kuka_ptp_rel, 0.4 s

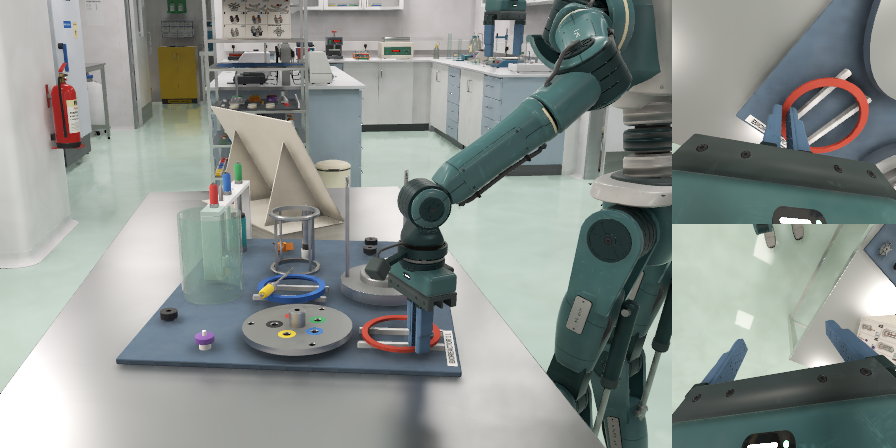R joints 118 30 -97 103 -65 92 -108, 407 -89 414, 0 0 -100, 0 100 0, 110. L joints 107 129 -137 67 -87 56 13, -8 700 32, 1 0 -100, 95 -31 1, 9. Torso joints 502. Base. Camera -607 1423 474, 70 -66 -27, -68 -73 0

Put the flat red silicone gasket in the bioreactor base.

R: PTP_REL {A1 -0.04, A2 0.14, A3 -0.02, A4 0.04, A5 -0.03, A6 -0.02, A7 -0.10}
L: PTP_REL {A1 -2.40, A2 0.34, A3 1.92, A4 2.03, A5 -0.15, A6 0.12, A7 1.79}
L: GRIP(0.4)
